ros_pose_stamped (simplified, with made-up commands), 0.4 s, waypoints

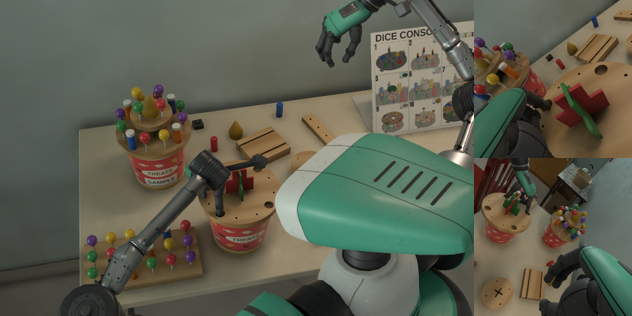R 479 -370 357, -1 0 -100, 49 87 -1, 22, tips 15 28 125, 24 65 126, 7 65 126, -10 40 66, -22 40 59. L 483 6 167, -4 -4 -100, -88 47 2, 57, tips 14 3 125, 16 -95 127, 6 -44 65, -10 -45 114, -21 -40 52. Base. Camera -137 486 1126, 51 -45 -73, -66 -75 0
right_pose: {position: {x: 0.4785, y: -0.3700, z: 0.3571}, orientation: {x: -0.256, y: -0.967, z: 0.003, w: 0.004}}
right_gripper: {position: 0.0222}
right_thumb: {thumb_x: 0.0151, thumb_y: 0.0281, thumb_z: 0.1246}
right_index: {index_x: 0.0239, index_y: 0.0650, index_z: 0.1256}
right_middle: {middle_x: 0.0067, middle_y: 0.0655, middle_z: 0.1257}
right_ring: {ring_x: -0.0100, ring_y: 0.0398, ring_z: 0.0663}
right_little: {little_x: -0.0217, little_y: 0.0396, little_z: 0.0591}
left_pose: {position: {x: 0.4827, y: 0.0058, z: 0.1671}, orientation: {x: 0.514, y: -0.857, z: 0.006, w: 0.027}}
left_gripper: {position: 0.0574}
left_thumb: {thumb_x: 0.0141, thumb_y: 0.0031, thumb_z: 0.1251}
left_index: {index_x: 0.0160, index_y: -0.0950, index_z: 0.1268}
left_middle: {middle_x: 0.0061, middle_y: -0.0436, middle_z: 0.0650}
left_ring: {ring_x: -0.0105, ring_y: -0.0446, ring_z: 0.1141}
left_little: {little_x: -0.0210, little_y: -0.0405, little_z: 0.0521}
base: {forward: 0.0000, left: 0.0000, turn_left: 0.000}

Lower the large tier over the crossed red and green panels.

right_pose: {position: {x: 0.4785, y: -0.3701, z: 0.3570}, orientation: {x: -0.256, y: -0.967, z: 0.003, w: 0.004}}
right_middle: {middle_x: 0.0067, middle_y: 0.0650, middle_z: 0.1257}
right_little: {little_x: -0.0210, little_y: 0.0397, little_z: 0.0587}
left_pose: {position: {x: 0.4828, y: 0.0057, z: 0.1669}, orientation: {x: 0.515, y: -0.857, z: 0.006, w: 0.029}}
left_gripper: {position: 0.0605}
left_thumb: {thumb_x: 0.0142, thumb_y: 0.0054, thumb_z: 0.1249}
left_index: {index_x: 0.0160, index_y: -0.0962, index_z: 0.1268}
left_middle: {middle_x: 0.0061, middle_y: -0.0437, middle_z: 0.0650}
left_ring: {ring_x: -0.0104, ring_y: -0.0448, ring_z: 0.1137}
left_little: {little_x: -0.0210, little_y: -0.0404, little_z: 0.0520}
